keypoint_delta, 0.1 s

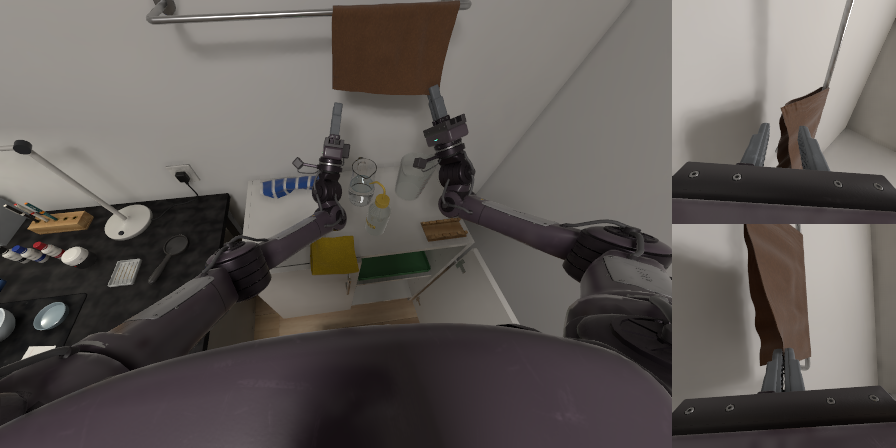R 232 283 554, -38 -67 63, 9 -71 -70, 2. L 3 325 551, 14 -73 67, 9 -67 -74, 34. Base. Camera 1039, 0 84 54, 100 0 0

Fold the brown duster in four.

R500500500499503503500497497 L502482508499503502500497496 B500500500
